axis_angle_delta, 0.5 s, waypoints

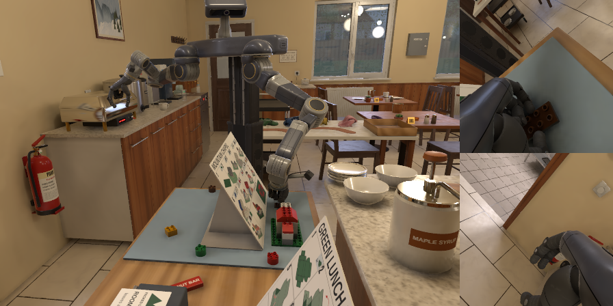R 358 -396 359, 0 0 -100, 72 -69 0, 42, tips 14 18 124, 23 75 125, 6 75 125, -10 40 66, -21 39 60. L 241 429 3, 0 0 -100, 87 48 0, 16, tips 17 -25 106, 17 -68 107, 6 -44 71, -10 -41 63, -21 -39 57. Base. Camera 1193 949 548, -75 -60 -29, -62 78 -3

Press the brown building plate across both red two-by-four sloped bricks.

right rotation: -0.47 -0.88 -0.01 0.1; gripper: 4.3; thumb: 0.0 0.0 0.0; index: 0.0 0.0 0.0; ring: 0.0 0.0 0.0; little: 0.0 0.0 0.0
left position: -0.1 0.0 0.7; gripper: 0.1; thumb: 0.0 -0.2 -0.1; index: 0.1 0.4 -0.1; middle: 0.0 0.0 -0.5; ring: 0.0 0.0 -0.5; little: 0.0 -0.1 -0.4
base: 0.0 0.0 0.0
